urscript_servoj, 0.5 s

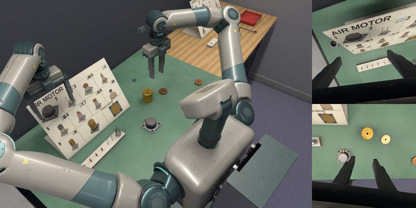R joints 126 41 -95 113 -58 97 -108, 481 -189 1109, 0 0 -100, 0 -100 0, 50. L joints 130 40 -109 90 -60 97 -131, 596 262 1122, 0 0 -100, 3 -100 0, 128. Torso joints 595. Camera -106 389 1802, 48 -47 -74, -69 -72 1
servoj([2.2039, 0.7143, -1.6584, 1.9643, -1.0051, 1.6907, -1.8823]) # right
rq_move(156) # right
servoj([2.2603, 0.6925, -1.9057, 1.5776, -1.0544, 1.6971, -2.2849]) # left
rq_move(0) # left
set_torso([0.595])

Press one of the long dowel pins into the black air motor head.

servoj([2.1211, 0.3914, -1.6717, 1.9418, -1.0606, 1.4993, -1.7168]) # right
rq_move(223) # right
servoj([2.3464, 0.9400, -2.0071, 1.5383, -1.1484, 1.7923, -2.2288]) # left
